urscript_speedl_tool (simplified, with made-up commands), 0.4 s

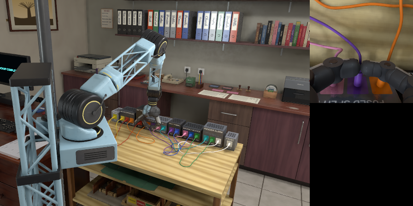R -6 719 1664, -5 99 11, -91 -9 40, 0, tips 0 -14 157, 30 113 166, 0 9 159, -30 117 164. Base. Camera 1565, 1 31 95, 100 -4 0

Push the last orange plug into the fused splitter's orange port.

speedl(in_tool([-0.018, -0.001, -0.002, -0.04, -0.03, -0.04]), a=5)
rq_move(254)
set_thumb([0.000, 0.003, -0.002])
set_index([0.000, -0.024, 0.015])
set_middle([0.000, -0.003, -0.001])
set_ring([0.000, -0.014, 0.012])
set_base([0.000, 0.000, 0.000])
